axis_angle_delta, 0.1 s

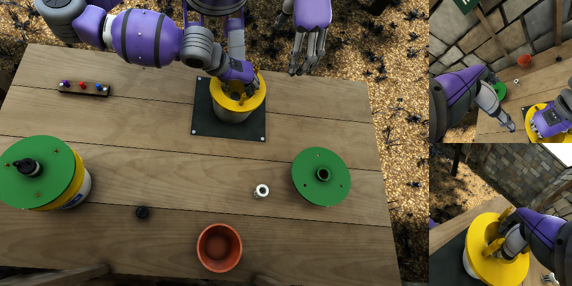R 384 -48 112, 2 10 -100, 6 99 10, 40, tips 14 21 124, 21 78 126, 4 75 124, -12 76 121. L 452 -1 352, 0 0 -100, -100 0 0, 96, tips 15 12 123, 21 -106 124, 4 -106 125, -13 -107 122. Base. Camera 781 -251 751, -34 15 -93, 19 98 9

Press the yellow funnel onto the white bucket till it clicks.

right position: 0.0 -0.1 -1.8; rotation: -0.88 0.46 0.14 1.7; gripper: 5.0; thumb: 0.1 -0.8 0.1; index: 0.0 0.0 0.0; middle: 0.0 0.4 0.1; ring: -0.1 0.5 0.1
left position: 0.1 0.0 0.0
base: 0.0 0.0 0.0
